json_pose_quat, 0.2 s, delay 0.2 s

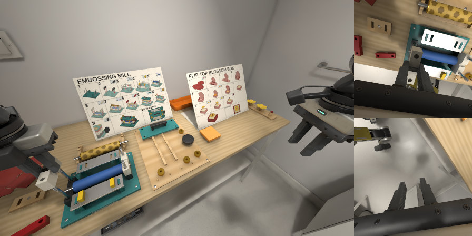R 332 -329 192, 0 0 -100, 100 -1 0, 31. L 288 334 151, 0 0 -100, 46 -89 0, 19. Base. Head 0 37. Camera 127 0 440, 80 0 -61, 0 -100 0
{"right": {"position": [0.332, -0.329, 0.192], "rotation": [0.001, 0.709, 0.705, 0.002], "gripper": 0.031}, "left": {"position": [0.288, 0.334, 0.151], "rotation": [0.002, -0.971, -0.237, 0.000], "gripper": 0.019}, "base": [0.000, 0.000, 0.000], "head": [-0.001, 0.650]}

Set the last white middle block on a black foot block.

{"left": {"position": [0.288, 0.336, 0.144], "rotation": [0.001, -0.971, -0.237, -0.004], "gripper": 0.000}, "head": [-0.004, 0.651]}
